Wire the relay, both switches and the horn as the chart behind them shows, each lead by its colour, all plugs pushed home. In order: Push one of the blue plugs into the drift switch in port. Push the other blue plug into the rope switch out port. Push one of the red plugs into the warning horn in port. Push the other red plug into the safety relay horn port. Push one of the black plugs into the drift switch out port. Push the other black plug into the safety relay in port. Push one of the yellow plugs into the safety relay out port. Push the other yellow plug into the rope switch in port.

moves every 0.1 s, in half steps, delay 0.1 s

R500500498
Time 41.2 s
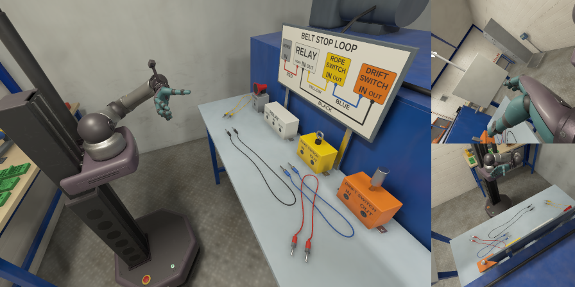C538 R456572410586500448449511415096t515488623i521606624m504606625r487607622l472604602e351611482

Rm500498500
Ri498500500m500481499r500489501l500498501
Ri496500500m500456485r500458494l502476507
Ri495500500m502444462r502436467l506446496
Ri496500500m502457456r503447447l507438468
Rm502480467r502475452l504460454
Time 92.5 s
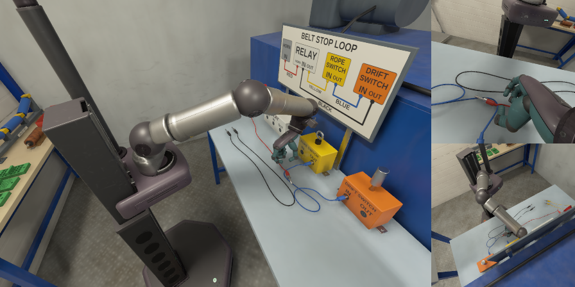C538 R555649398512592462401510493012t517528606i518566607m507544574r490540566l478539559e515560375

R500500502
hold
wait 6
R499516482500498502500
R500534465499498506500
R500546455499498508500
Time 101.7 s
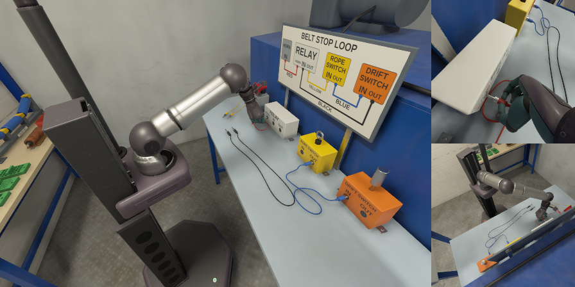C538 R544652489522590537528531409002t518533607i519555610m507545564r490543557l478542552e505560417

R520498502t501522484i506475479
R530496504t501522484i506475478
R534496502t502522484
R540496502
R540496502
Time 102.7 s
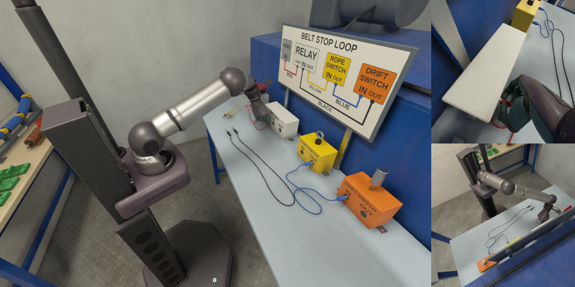C538 R551652491521590537528531409001t514534607i518556610m507545563r490543556l478542551e505565419

hold
R532496494
R536496495
R538496493
R540496493
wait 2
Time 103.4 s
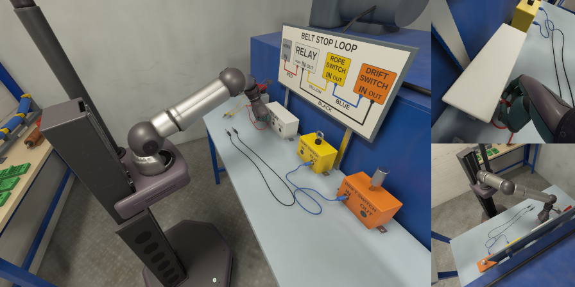C538 R551652491521590537528531409001t514534607i518556610m507545563r490543556l478542551e505565419

hold
R519496496t503512494i503485491
R501498496t500501500i500499500
R496498497t500498500i500502500
Rt500496499i499504499
Rt501490499i499512498m500499503r500499502l500499501
R495498495t503490499i499510498m500499506r500497503l501497503
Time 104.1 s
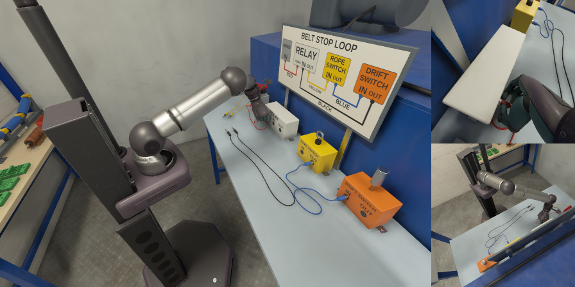C538 R552652491523590537528531409004t513532607i518558610m507545563r490543556l478542551e506564419

R484478487t504492500i499506499r500498506l500499504
R471458480500498500500t503502500m499500506r500499504l501499503
R458450476500486498500t502505500i500499500m499500506r500500503l501500506
R448456476499470494500r500500502
R439466478500452490500m500500503r500500502
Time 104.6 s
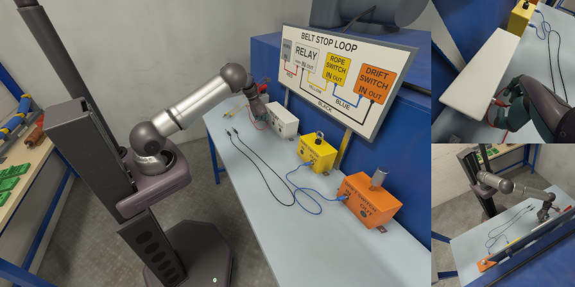C538 R548648489522590538530531410015t517525606i517567608m506543571r490540561l479540555e505559416

R432474481498438487500r500500502
R429480478497430485500r500500502
R428488474497426485500r500500502e490442445
R429496466497426483500r500500502e491448441
R431502458499426485500
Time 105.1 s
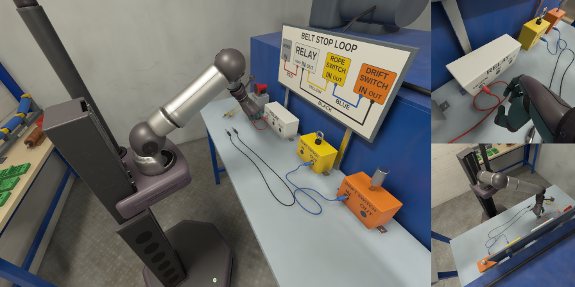C538 R534642486513589544566525429012t517528606i517566608m506543574r490540565l479539559e503545406

R431506456499424485500
R431508454499424485500
R433510455497424483500
R433514455497426483500
R433516455497426483500e500486445
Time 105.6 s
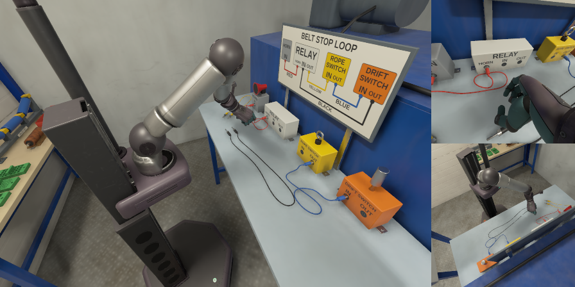C538 R520643478499589546595515472012t517528606i517566608m506543574r490540566l479539559e501536394

R433518457499426485500e507498442
R435520457499426485500e514506437
R438520460499428485500e515512440
R446518465498438487500e514516446
R456514473498450489500
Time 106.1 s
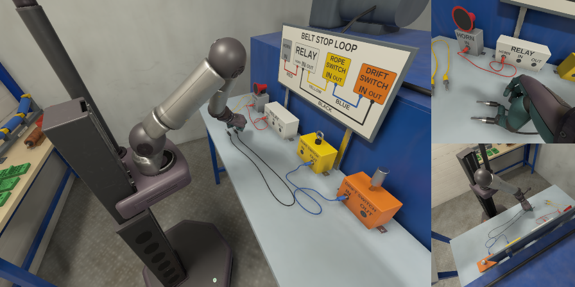C538 R507647469487591540597504522012t517528606i517566608m506543574r490540566l479539559e502535383

R471508482499468494500
hold
hold
hold
hold
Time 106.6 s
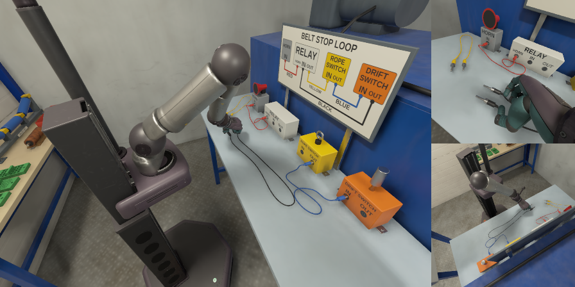C538 R501649465482592536590500544012t517528606i517566608m506543574r490540566l479539559e503537377

hold
hold
R500500500
R500500502
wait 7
R489514514503506493500
R480530529507510487500
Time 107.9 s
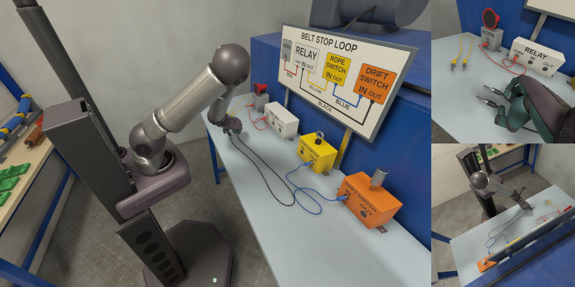C538 R501650466482592536590500544012t517528606i517566608m506543574r490540566l479539559e503537378

R475544534507510485500
R481544527506508489500
R489542514503506493500
R493536505
R494528501
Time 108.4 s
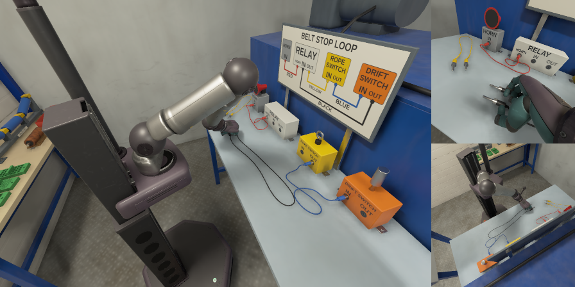C538 R498657471491591540592492539012t517528606i517566608m506543574r490540566l479539559e510549386

R493518497500500500500
R494512497496500509500
R496508497493500515500
R498506498493500515500
hold
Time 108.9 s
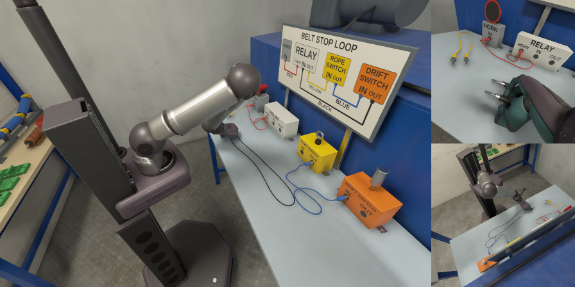C538 R497661471489591539592495538011t518529606i517566608m506543574r490540566l479539559e511552388

R498502498499500506500t499499501
hold
Rt499499501
Rt499499501
Rt500504501i501495500
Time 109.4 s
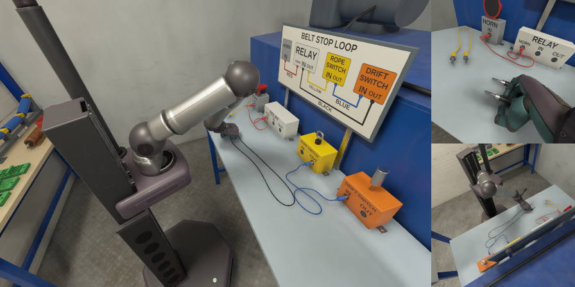C538 R497661471485591538593500538011t518528606i517566608m506543574r490540566l479539559e510550388

hold
Rt500504500
Ri500495500
Rt499502500i500495500
Rt499498500
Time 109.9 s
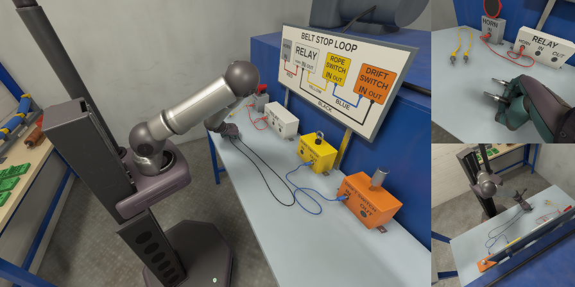C538 R497661471484591537593500538004t518532606i518560608m506543574r490540566l479539559e510550388

Rt499501499i500498499
Rt500507496i501493496m500500498r500500498l500500498
Rt502514493i503488492m500500497r500500497
Rt502515493i503487492m500500497l500500497
Rt501512496i501489495m500500497r500500497
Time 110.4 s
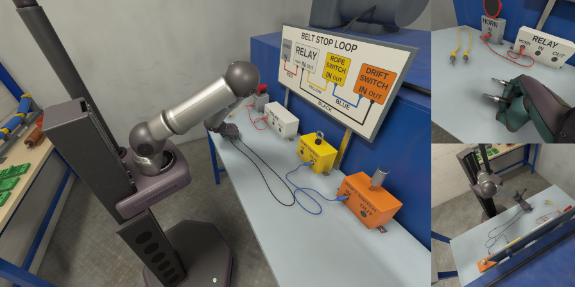C538 R497662471484591537593500538001t518534605i522557606m506543572r490540564l479540558e511551388

Rt501509497i498492497m500500497r500500497l501501498
R498494500t501510496i501490496m500500497l501501498
R498482500t502512494i503488494m500500497r500500497l501501498e495488493
R498464498t502514493i503487493m500500497l500500498
R501442492t501510495i502491495m500500497r500501497l500500498
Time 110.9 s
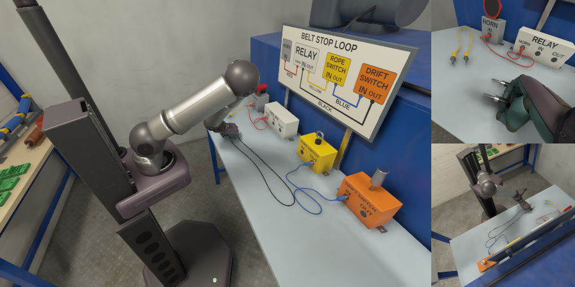C538 R497660471484591537593500538001t518534606i518557607m506543567r490540560l479541554e510550388

R514436470500508498500t501506497i501494497m500500497l500500498
R533440433500522498500r500501498l500500498
R552452396500536500500m500501498l500501498e463442418
R565458372502544500500r499501499
R571462361502548500500
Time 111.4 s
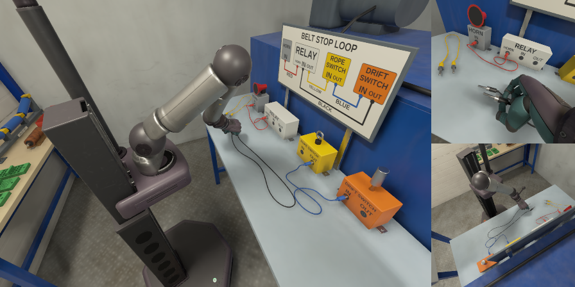C538 R503649461490591539596500526002t518534606i518558608m506544563r491541557l479541551e504538379

R574464357502550498500
R572466359500550498500t501507497i502492496r500502499e437448413
R572466359500550500500t501509496i502491495m500501500e432450420
R572470359500550500500t500506497i501493496m500501499
R574472357500550500500t501506497
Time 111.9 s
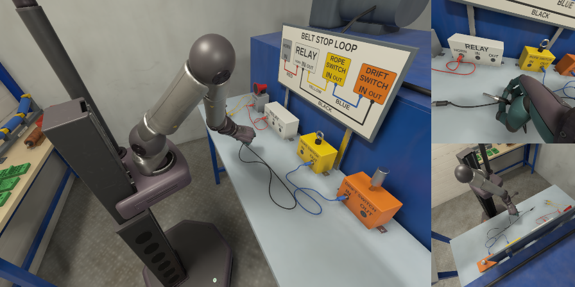C538 R518642433504591541600499492002t518534606i519557608m506545563r490543556l478542551e493527360

R574478357500550498500
R574484355500550498500e444474453
R574490355500550498500e455486457
R574494357500550500500e467494461
R574500357500550500500
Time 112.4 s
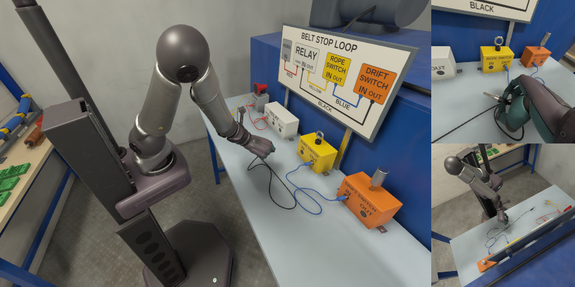C538 R534639404518591538591499459002t518534606i518557608m506545562r490543556l478542551e480521349

R574504357500550500500
R574512357500550498500
R574516359500550498500t500507497e510522471
R573522361500550498500e518530469
R573526361500550500500t501509496i502491495e524536470
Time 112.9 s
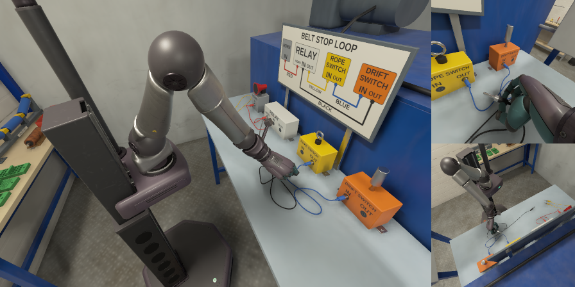C538 R550640375530590530572499430002t518534606i518557608m506545562r490543556l478542551e478522343

R573528361500550500500t501507497i502492496e530540473
R573530361500550500500t501506497i501493496
R573530361500550498500t501508496i501492495
R572530365500550498500t501510495i501490494
R565526380500544498500t501511494i502489493e536550482
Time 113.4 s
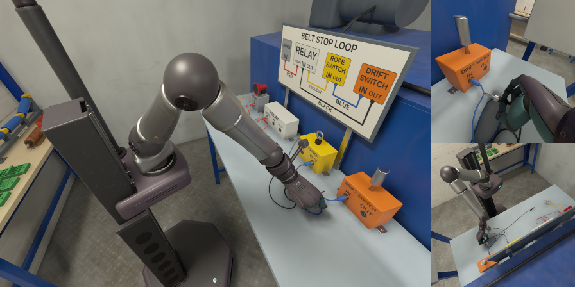C538 R565647347539590519544500410002t518534606i518557607m506545562r490543556l478542551e483530337

R551522404500536500500t502513493i503487492e530544483
R535514433500524500500t502514492i503486491
Rt502513493i503487492
Rt501509496i502491495l500501500
Rt500506498i501494497
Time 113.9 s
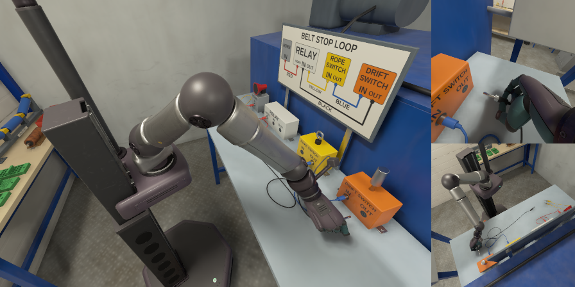C538 R575650330542590511525501403002t519535605i519557607m506545562r490543556l478542551e489537334

hold
hold
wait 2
R496498501
hold
hold
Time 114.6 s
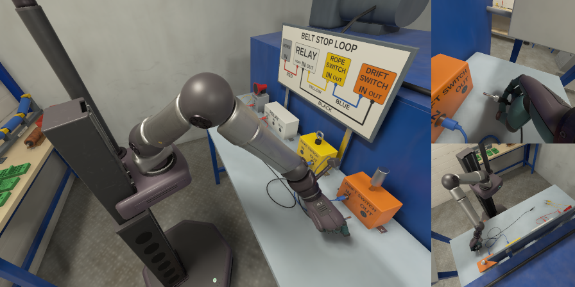C538 R575650330542590511524500403003t518534606i518557608m506545562r490543556l478542551e489538334

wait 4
R523504508499500504500
R546512515497498507500
R558514517496496509500
R552510516496496509500
R541504512
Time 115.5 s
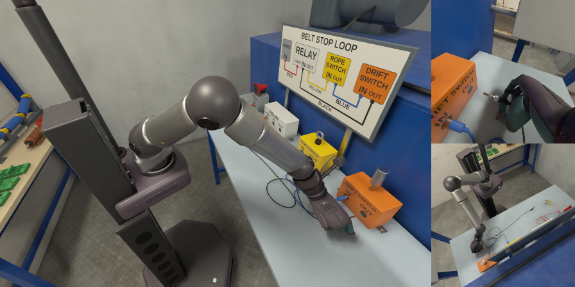C538 R580652332539591510525500403003t518534606i518557608m506545562r490543556l478542551e493541336

R531500510
R529500510
R525498509
R517498507
hold
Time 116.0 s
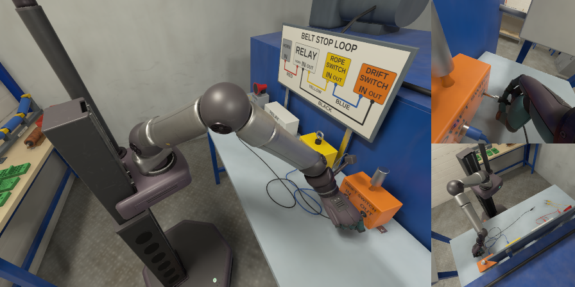C538 R587653334536593510526500403003t518534606i518557608m506545562r490543556l478542551e497545338

hold
hold
hold
R506498503t501510495i502490495m500500501l500499500
R515498507i502490494
R522498512t501512494i502488494
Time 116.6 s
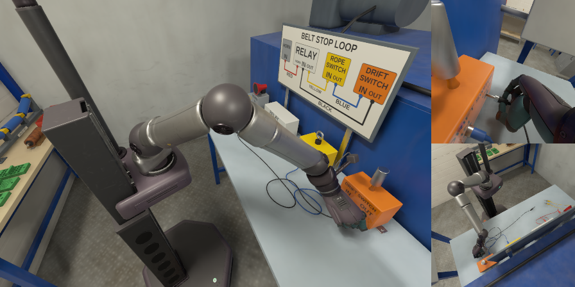C538 R589653334537593510526500403002t518534606i518557608m506545562r490543556l478542551e498545339

R526498513t502512494
R528498515t502515493i503486492
R530498516t503517491i504484490
R531498518t503519489i504482488
R529498518t504521487i505480486
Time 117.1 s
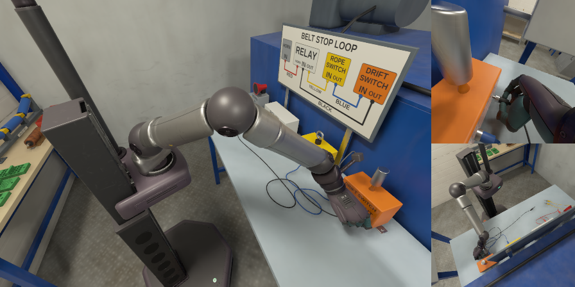C538 R593653336537593509526500403001t517535606i518557608m506545563r490543556l478542551e500548340

R521498516t504523486i505478484
R519498516t504523485i505477483
Rt505523485
hold
R516498513
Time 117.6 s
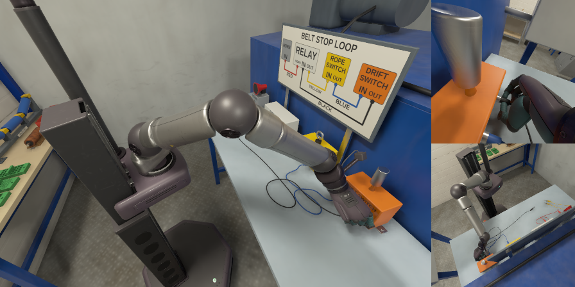C538 R595653336537593509525500403001t515536605i518558608m506545563r490543556l478542551e502550341

hold
R510498510t503512494i503487493
R501498504t500499500i500499500
R496498499t500498500i500502500
Rt501495502i500503500
Rt501492500i499507499m500499503r500499502l500499501
Rt502492501i499507499m500499506r500498505l501497503
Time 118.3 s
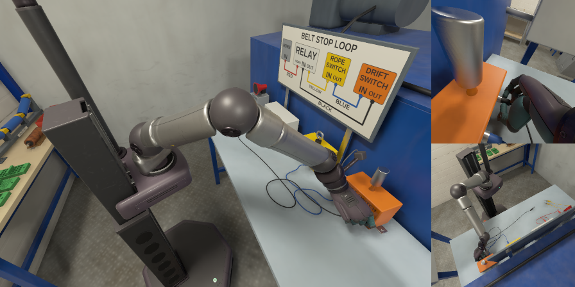C538 R595653337537592510526500403006t515533606i518561608m506545563r490543556l478542551e501549341

R486486497t502497500r500499504l501498505
R473466493i500501500m500500506r500498506
R450450486500496500500m500499505r500499505e455446481
R424444480500486500500m500499505l500501503e432430471
R405450496500472500500
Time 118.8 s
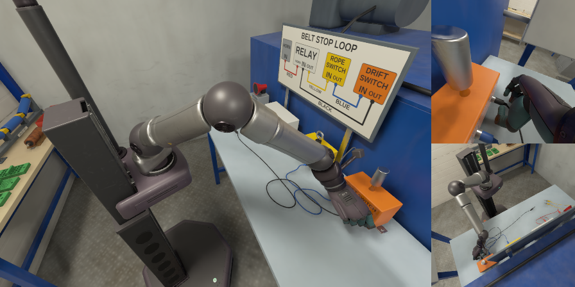C538 R591648335537593510527500404012t517528606i517566607m506544572r490541564l478539556e498545340

R394460533502458498500r500500502l500500503
R395472580502450500500
R403484616502448500500e444442506
R415490639502448500500e462458509
R421494650502448500500e472470507
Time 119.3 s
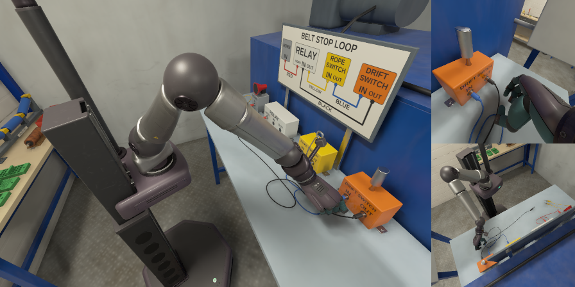C538 R571642346532592521554500416012t517528606i517566607m506543574r490541566l478539559e483530337

R424494653502448500500e482478511
R424494653502446500500e488484510
R427496651502446500500e494490511
R427498651502448500500e502496513
R426500653502448500500e512502514
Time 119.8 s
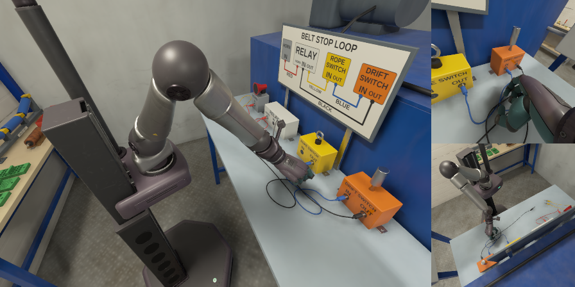C538 R556641377523592532580501440012t517528606i517566607m506543574r490541566l478539559e480525339

R426502653502448498500
R426504653502448498500
R427508651502448498500e540518526
R429510651500448500500e547522533
R428512653500448500500
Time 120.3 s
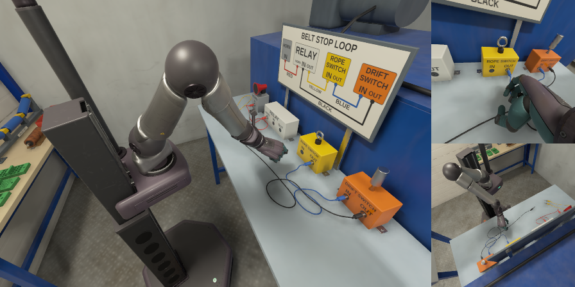C538 R541642408511592538596500473012t517528606i517566607m506543574r490541566l478539559e484526343

R426514653502448500500
R426516653502448500500
R427518651502448500500e563540565
R429520651502448500500
R429520651502448498500
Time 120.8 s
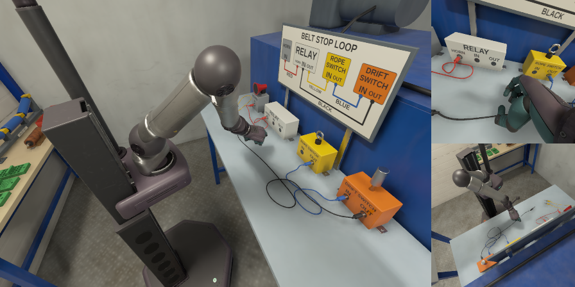C538 R526645439496592540600501508012t517528606i517566607m506543574r490541566l478539559e495532354

R429520649502448498500
R434518634502454498500e538536589
R445514610502462500500e529530575
R463508575500474500500e517520552
R478504541e511512529
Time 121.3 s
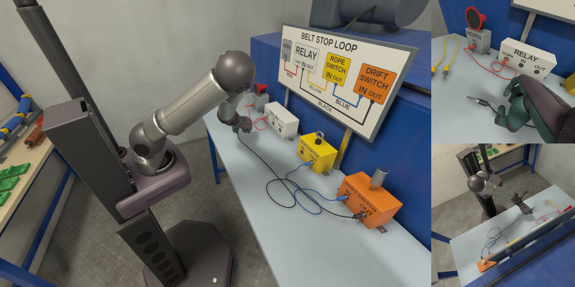C538 R513649467484591537592500540012t517528606i517566607m506543574r490541566l478539559e505539372

Re504506511
hold
hold
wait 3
R500498498
R501500496
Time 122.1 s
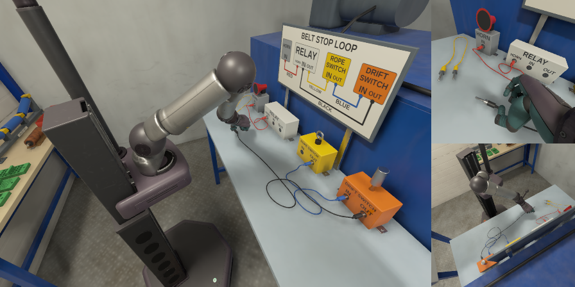C538 R511649470482592536590500544012t517528606i517566607m506543574r490541566l478539559e506541375

hold
hold
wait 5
R489518516502502500500
R482536533502504500500
R478550539500506500500
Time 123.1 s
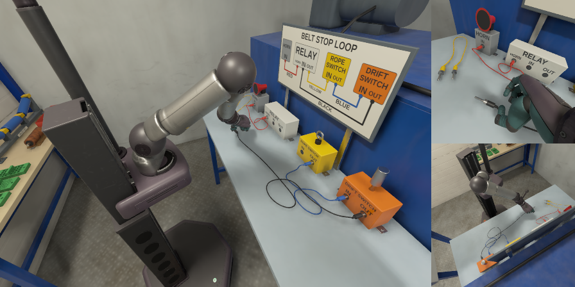C538 R511650470483591536590500543012t517528606i517566607m506543574r490541566l478539559e506542375

R484550532500506500500
R489546516
R493540507
R496528501
hold
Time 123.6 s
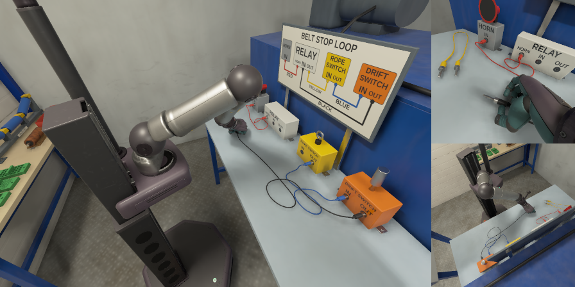C538 R508660476483591537591500540012t517528606i517566607m506543574r490541566l478539559e512552382

R500504498
hold
hold
Rt500504501i500496501
hold
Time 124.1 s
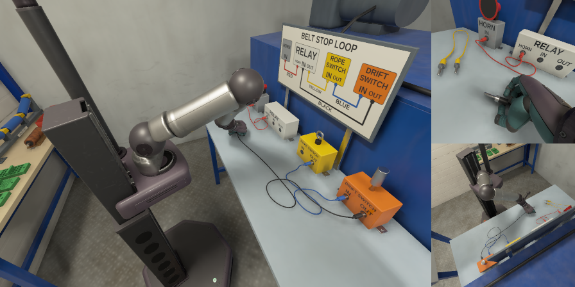C538 R508661476483591537591500541012t517528606i518566607m506543574r490541566l478539559e513554383

Ri500495501
Rt500503500i501495500
Ri501495500
Rt500498500i501495500
Ri500499500
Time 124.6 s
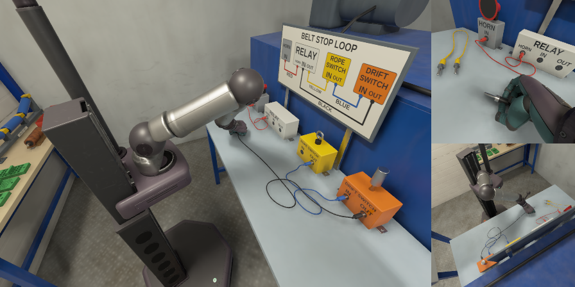C538 R508661476484591537591500541004t518533606i519560608m506543574r490541566l478539559e513554383

R498500498t500504498i501495497m500500499r500500499l501500499
R496488497t501512495i502490494m500500497r500500497l501500497
R498474498t501517492i502486492
R502450498t501513494i502489494m500500497r500500497
R505436497500504500500t501509496i500491496m500500497r500500497l501501498e471440490
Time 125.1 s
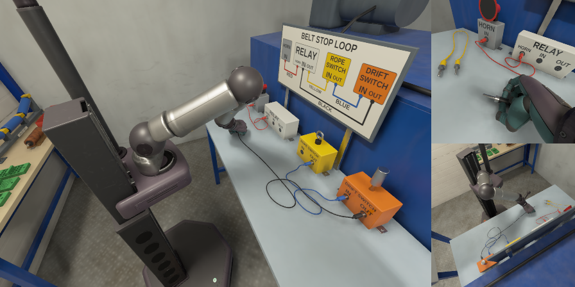C538 R508659476483591537591500540001t518534605i521557607m506543571r490540563l479539557e512553383

R509440494500522500500t501507497i497494497m500500497l501501498e473448501
R516454491500544498500t502506497m500500497r500500497l500500498
R525468488502562498500i500494497m500500497r500500497l500500498
R529474489502570498500t502508496i501493497m500500497l500500498
R531478488502572498500t501507496i501494497m500500497r500501497l500501498
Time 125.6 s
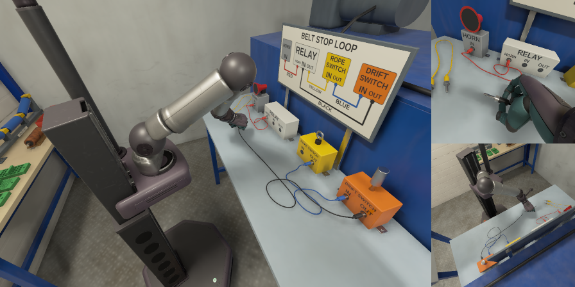C538 R512650475493591541598500518001t518534606i519557607m506543567r490540559l479540554e507544384

R533480488500574498500t501509495i501492496m500500497l500501498
R533482488500574498500t501510494i502490495m500501498e496510552
R533486488500574500500t501512494i502489494r499501499l500501499
R533490488502574500500t502513493i503487493m500501499
R533496488502576500500t502515492i503486492m500501499r499501499
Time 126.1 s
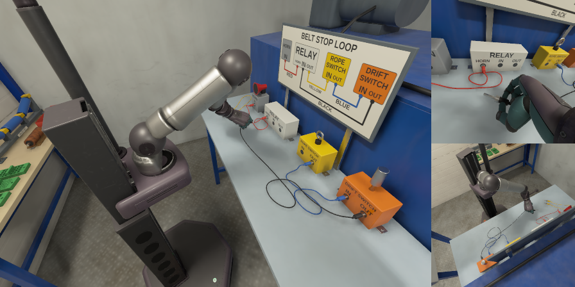C538 R520646473514591540595499467001t518534606i518557607m506544563r490542557l478541551e506544394

R534502490500576498500t502516491i503486491r500501499
R534506490500574498500t502514493i503487493
R534510490500574498500t502512494i502489494r500501499
R534514490502574498500t501508496i501493496e507552550
R536516491502574498500t501507497i501494497e508556546
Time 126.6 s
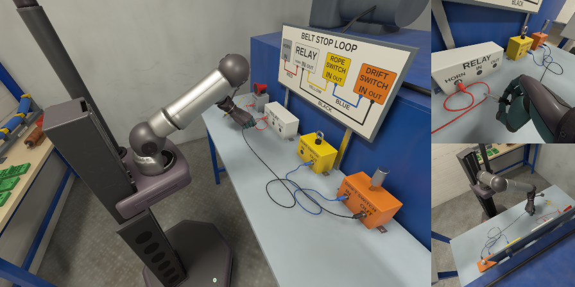C538 R528647471533590528566499425002t518534606i518557607m506545562r490543556l478542551e506550405

R536516493502570500500e506556546
R530514491500560500500e503548537
R523510494500546500500
R513506494500530500500
hold
